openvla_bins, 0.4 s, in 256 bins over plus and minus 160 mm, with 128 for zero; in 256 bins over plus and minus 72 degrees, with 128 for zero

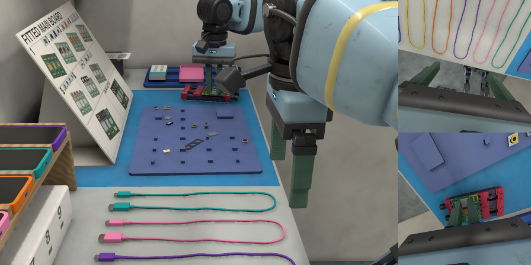R 41 -122 1208, 1 91 42, -98 -7 17, 13. L 114 52 573, 0 91 41, -4 -41 91, 110. Base. Camera 426, 0 -91 -41

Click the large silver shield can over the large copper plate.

129 134 131 128 128 128 30 128 128 128 128 128 128 255 128 128 128
